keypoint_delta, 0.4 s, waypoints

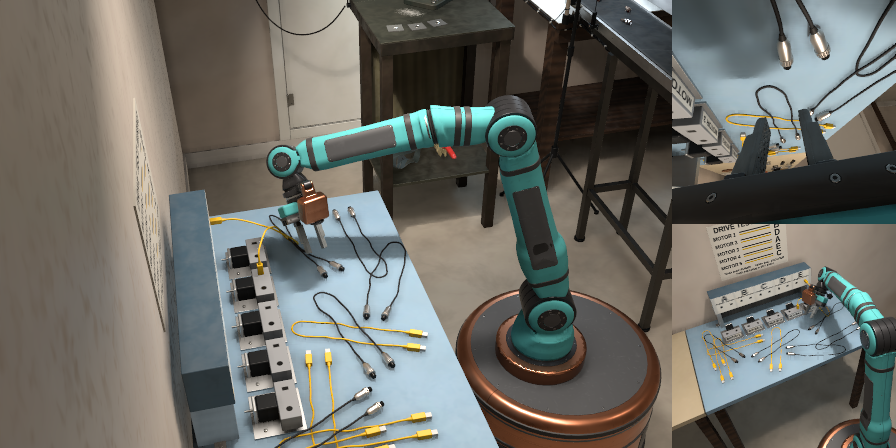R -101 1181 1519, 30 79 -54, 88 0 48, 32. Base. Camera 1283, -2 59 81, 100 4 0

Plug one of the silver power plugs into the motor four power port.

R507553521512470472512470471 B500500500
